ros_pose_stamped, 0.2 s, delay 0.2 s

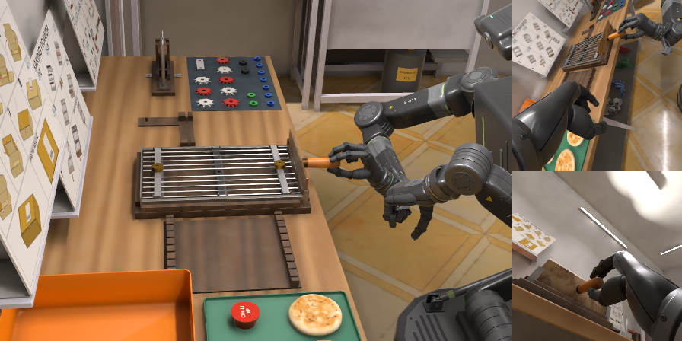R 520 -47 878, 100 1 1, -1 0 100, 18, tips 15 29 125, 24 61 126, 6 63 125, -10 43 56, -22 41 51. L 470 342 971, 0 0 -100, -64 77 0, 21, tips 15 -21 124, 15 -72 126, 6 -44 74, -10 -40 66, -21 -39 60. Base. Camera 930 1404 1803, -12 -83 -54, -99 11 5
right_pose: {position: {x: 0.5201, y: -0.0467, z: 0.8777}, orientation: {x: 0.494, y: 0.499, z: 0.505, w: 0.501}}
right_gripper: {position: 0.0181}
right_thumb: {thumb_x: 0.0152, thumb_y: 0.0292, thumb_z: 0.1246}
right_index: {index_x: 0.0239, index_y: 0.0615, index_z: 0.1257}
right_middle: {middle_x: 0.0063, middle_y: 0.0631, middle_z: 0.1249}
right_ring: {ring_x: -0.0100, ring_y: 0.0429, ring_z: 0.0561}
right_little: {little_x: -0.0218, little_y: 0.0415, little_z: 0.0511}
left_pose: {position: {x: 0.4701, y: 0.3421, z: 0.9712}, orientation: {x: 0.341, y: -0.940, z: 0.002, w: 0.001}}
left_gripper: {position: 0.0215}
left_thumb: {thumb_x: 0.0150, thumb_y: -0.0214, thumb_z: 0.1241}
left_index: {index_x: 0.0149, index_y: -0.0723, index_z: 0.1256}
left_middle: {middle_x: 0.0065, middle_y: -0.0435, middle_z: 0.0743}
left_ring: {ring_x: -0.0099, ring_y: -0.0403, ring_z: 0.0660}
left_little: {little_x: -0.0211, little_y: -0.0389, little_z: 0.0597}
base: {forward: 0.0000, left: 0.0000, turn_left: 0.000}

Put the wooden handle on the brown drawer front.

right_pose: {position: {x: 0.5223, y: -0.0472, z: 0.8780}, orientation: {x: 0.494, y: 0.499, z: 0.505, w: 0.502}}
right_gripper: {position: 0.0034}
right_thumb: {thumb_x: 0.0161, thumb_y: 0.0411, thumb_z: 0.1217}
right_index: {index_x: 0.0227, index_y: 0.0548, index_z: 0.1237}
right_middle: {middle_x: 0.0062, middle_y: 0.0585, middle_z: 0.1231}
right_ring: {ring_x: -0.0101, ring_y: 0.0431, ring_z: 0.0558}
right_little: {little_x: -0.0214, little_y: 0.0415, little_z: 0.0513}
left_pose: {position: {x: 0.4697, y: 0.3421, z: 0.9714}, orientation: {x: 0.341, y: -0.940, z: 0.002, w: 0.001}}
left_gripper: {position: 0.0218}
left_thumb: {thumb_x: 0.0153, thumb_y: -0.0206, thumb_z: 0.1241}
left_index: {index_x: 0.0148, index_y: -0.0720, index_z: 0.1256}
left_middle: {middle_x: 0.0065, middle_y: -0.0438, middle_z: 0.0742}
left_ring: {ring_x: -0.0100, ring_y: -0.0404, ring_z: 0.0655}
left_little: {little_x: -0.0208, little_y: -0.0388, little_z: 0.0597}
base: {forward: 0.0001, left: -0.0001, turn_left: 0.000}
